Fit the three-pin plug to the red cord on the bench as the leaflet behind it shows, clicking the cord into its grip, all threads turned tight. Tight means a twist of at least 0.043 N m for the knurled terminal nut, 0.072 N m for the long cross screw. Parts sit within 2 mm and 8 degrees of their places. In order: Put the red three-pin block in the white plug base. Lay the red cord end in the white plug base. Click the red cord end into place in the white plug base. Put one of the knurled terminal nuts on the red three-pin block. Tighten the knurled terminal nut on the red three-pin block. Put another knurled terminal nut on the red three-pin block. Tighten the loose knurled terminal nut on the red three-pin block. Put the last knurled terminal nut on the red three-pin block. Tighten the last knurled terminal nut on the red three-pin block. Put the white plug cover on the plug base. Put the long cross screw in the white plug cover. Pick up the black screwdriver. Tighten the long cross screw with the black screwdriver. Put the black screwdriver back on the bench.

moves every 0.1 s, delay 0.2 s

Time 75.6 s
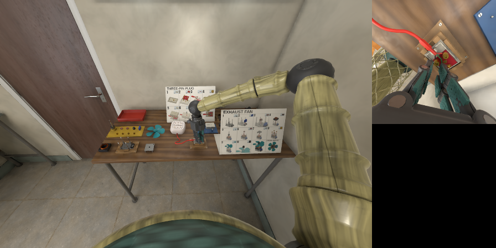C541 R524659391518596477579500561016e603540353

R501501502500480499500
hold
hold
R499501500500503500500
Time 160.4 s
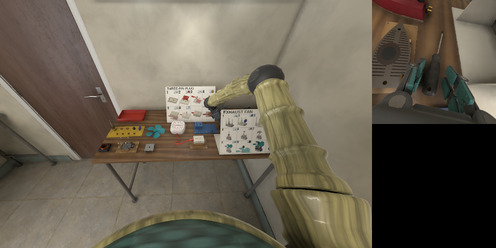C541 R580670444561579488480500402048e575548363

R500499500500500500460
R500500500500500500460
R500500500500500500460
R499500500500500500490
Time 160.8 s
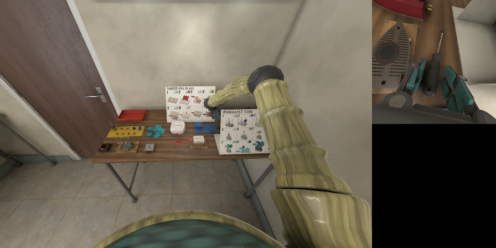C541 R580671444561579488481500402036e575548363

R499500500500500500490
R499500500500499500490
hold
hold
hold
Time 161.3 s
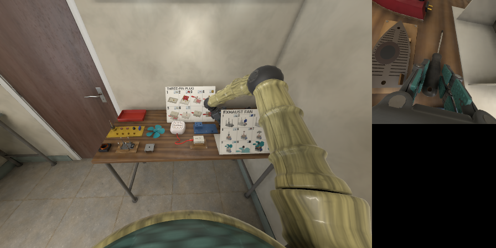C541 R580671444561578488481500402032e575548363

hold
R500495500
R500489500500500501500
R503476500497499506500
R505465499494496513500
R509457500491494519500
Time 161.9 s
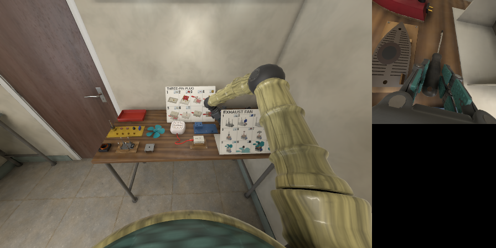C541 R580669444560579488482500402032e576546362

R511457500489493523500
R510462500489492525500
R509468500490491526500
R509475500491490526500
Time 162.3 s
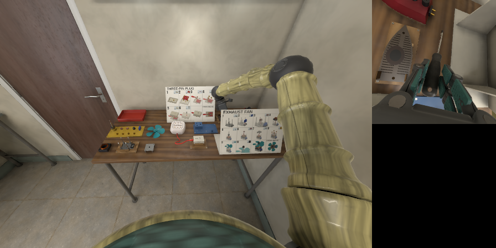C541 R583652444540590482491485402032e592538357

R509479500492490526500
R509483500493490527500
R508485500494491527500
R508487499495491527500
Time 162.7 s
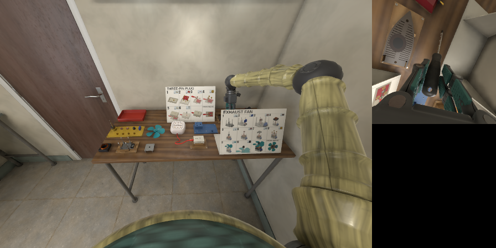C541 R587641444507596473514473405032e610542351

R507488499496491527500
R507488499497491527500
R508489500498492527500
R507490500499492528500
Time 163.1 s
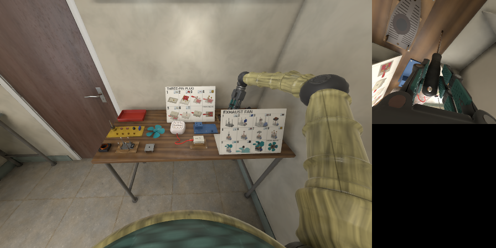C541 R591634444470589465540478411032e621555348

R506494499499493527500e502540504
R505506499500495519500e501539504
R503517499500498511500e499532505
R500518499500499505500e498521503
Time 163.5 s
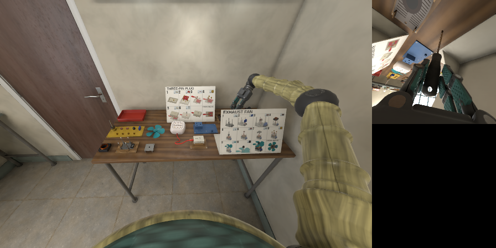C541 R593631444445573459554494416032e622566349

R498513500e498514502
R498507500500500500500
R499506499500500499500
R500506499502500496500
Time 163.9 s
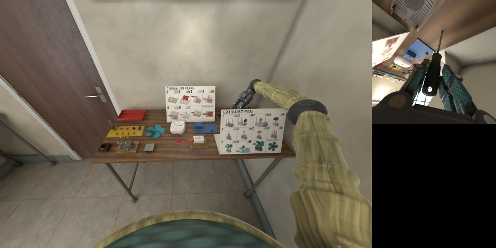C541 R595637444438567458556500417032e622576350

R500506499505500491500
R501505500508500487500
R501505500510500484500
R501505500511501483500
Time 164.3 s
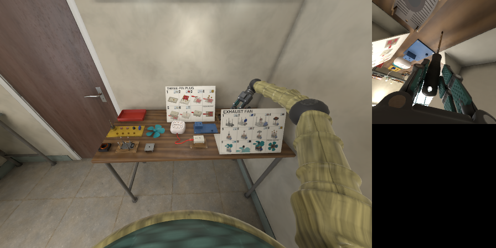C541 R595636445442571461556500417032e624573349

R501505500511501484500
R502505500511500484500
R501505500511500484500
R500505500511501484500
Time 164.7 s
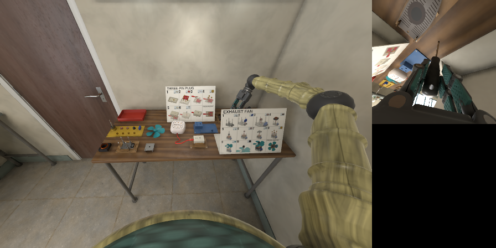C541 R595635445462589474556500417031e632560343

R500505500512501484500
R501505499511500483500e504473490
R501505499511500483500
R500506499509500486500
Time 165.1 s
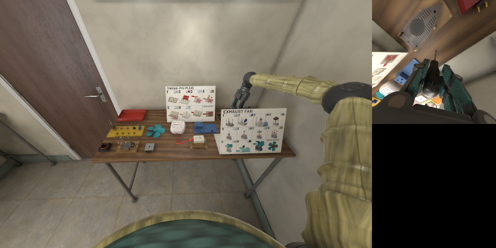C541 R594635445479597487556500417031e635552339

R500506499506500490500
R501506500504500494500
hold
hold
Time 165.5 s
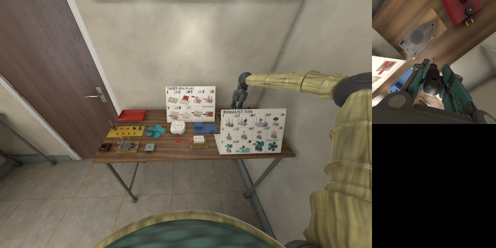C541 R594635444497600499556501417031e635545336

R501501500
R501495500500500498500
R501482500
R499467499500499499500
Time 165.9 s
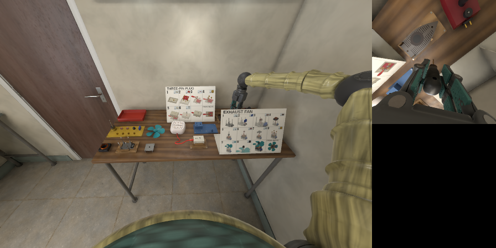C541 R594635444499600500556501417031e635544336

R494455498500493500500
R487452498500484500500
R476466497500468500500
R466483495500453500500
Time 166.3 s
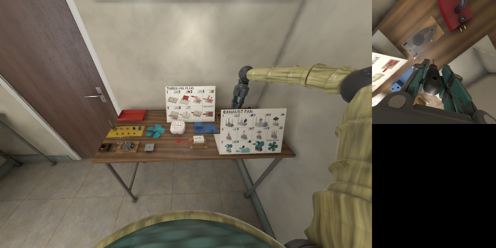C541 R593623444500600500560500420031e635538334

R461495495499446499500
R460499495499444500500
R460500494499444500500
R461500494500444500500
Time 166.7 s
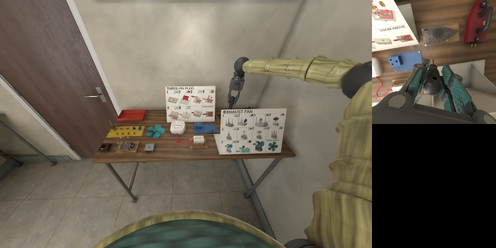C541 R581613442501600500595499469031e632536335

R461499494500445501500
R460500494500445501500
R461499494500444500500
R461500494500444500500
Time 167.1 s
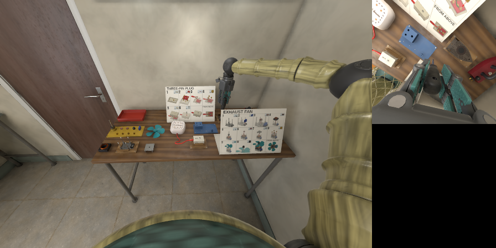C541 R564613440500600500587500549031e627537339

R463500492499445500500
R465499490499445500500
R468499487500444500500
R471500484500444500500e497509505
